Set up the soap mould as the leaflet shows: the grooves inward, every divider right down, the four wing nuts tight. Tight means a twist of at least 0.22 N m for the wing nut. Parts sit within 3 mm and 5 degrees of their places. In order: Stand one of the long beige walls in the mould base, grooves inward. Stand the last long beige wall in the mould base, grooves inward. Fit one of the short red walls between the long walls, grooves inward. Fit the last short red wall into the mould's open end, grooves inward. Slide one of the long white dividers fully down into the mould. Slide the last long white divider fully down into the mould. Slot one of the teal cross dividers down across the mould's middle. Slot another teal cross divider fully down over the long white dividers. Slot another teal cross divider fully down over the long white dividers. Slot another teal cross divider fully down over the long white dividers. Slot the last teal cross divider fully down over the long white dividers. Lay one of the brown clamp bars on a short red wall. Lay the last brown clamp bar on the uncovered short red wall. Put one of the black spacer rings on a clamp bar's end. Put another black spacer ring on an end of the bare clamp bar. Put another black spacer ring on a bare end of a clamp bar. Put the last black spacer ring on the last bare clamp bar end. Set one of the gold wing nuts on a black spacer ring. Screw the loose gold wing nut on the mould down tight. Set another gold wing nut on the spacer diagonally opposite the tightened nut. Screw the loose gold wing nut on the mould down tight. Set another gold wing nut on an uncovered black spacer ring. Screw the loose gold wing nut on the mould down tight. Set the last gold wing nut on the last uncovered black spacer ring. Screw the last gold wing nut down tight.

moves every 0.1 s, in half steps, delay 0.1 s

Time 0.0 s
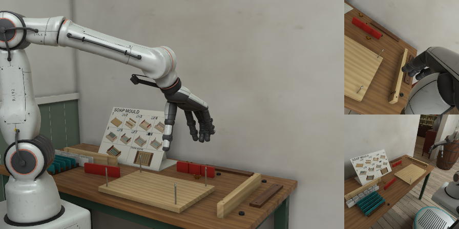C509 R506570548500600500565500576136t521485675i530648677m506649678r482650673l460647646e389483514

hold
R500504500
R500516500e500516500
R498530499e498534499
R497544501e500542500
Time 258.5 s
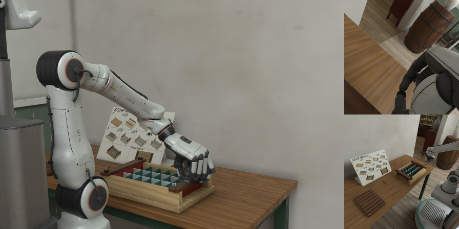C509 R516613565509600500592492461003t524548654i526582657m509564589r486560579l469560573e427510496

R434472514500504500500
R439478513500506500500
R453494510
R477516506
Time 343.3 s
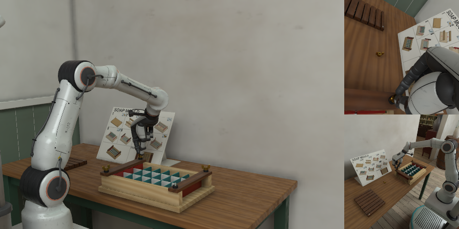C509 R462609663498600503454496589000t519559675i523578677m509561601r486557589l470556581e422517555

R498504496500514500500t504489503i499504502m500500503r500500503l500500503
R498504496500524500500t505489503m500501502r500500501l500500501
R495502497500534500500i500500499r500500501
R497498498501538498500i500499499
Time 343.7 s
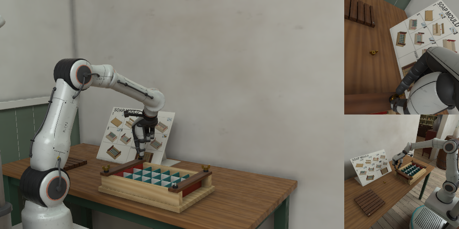C509 R462609663498600503467496594004t522547678i522582679m509562605r486557593l469555584e420516553

R497498498501538498500t502500500
R497498498501538498500t502502500
R497498498501538498500t501503499i500498500
R497498498501538498500t501505499
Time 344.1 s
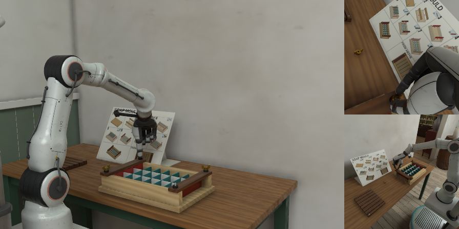C509 R462610663499600503496497600005t522546678i522582678m509562606r486557594l469555584e414513548

R498498499501538498500t501505498
R498498499499538497500t501506498
R498498499499538497500t501506498
R498498499501536498500t501507499i500498499
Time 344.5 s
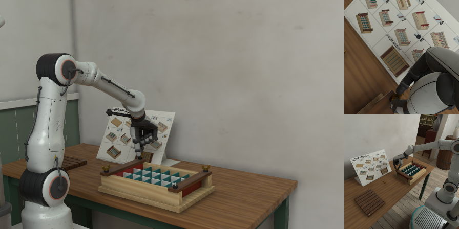C509 R462610662500600503525497597003t522548677i522582679m509562606r486557594l469555584e410511544

R497498501500536500500t501507499
R497498501498536499500i500497499
R497498501499536497500t502507498i501497499
R497498501499536497500t502508498
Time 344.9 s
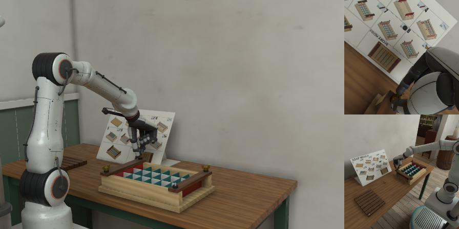C509 R462610662501600502550498586002t521549677i522582678m509562606r486557594l469555584e407511542

R499498502499538497500i501496499
R499498502499538497500t502508498
R499496502501538498500
R501496503500538500500
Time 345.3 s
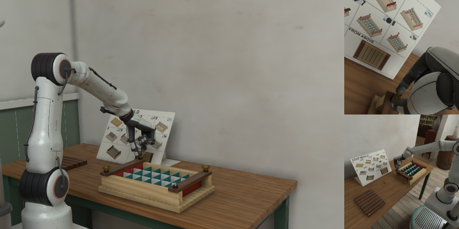C509 R462610662502600502573497568001t521550677i523583679m509562606r486557594l469555584e406511543

R501498503498538499500t502509498
R499498502498530499500i500495498
R500498500499522497500t502509497
R502498501498512499500t502509497
